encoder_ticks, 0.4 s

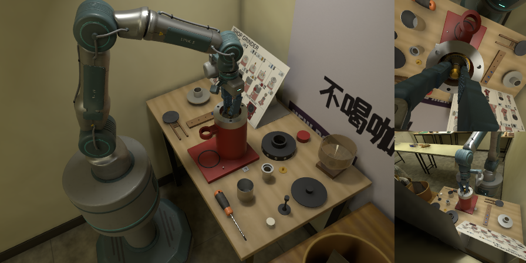R joints 9 12 105 2 64 -21, 502 -64 242, -1 3 -100, -20 98 3, 20. Torso joints 62. Base. Camera 206 -814 980, 15 67 -73, 94 -32 -10
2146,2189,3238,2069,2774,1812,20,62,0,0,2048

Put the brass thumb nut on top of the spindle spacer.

2147,2190,3237,2069,2749,2441,11,62,0,0,2048
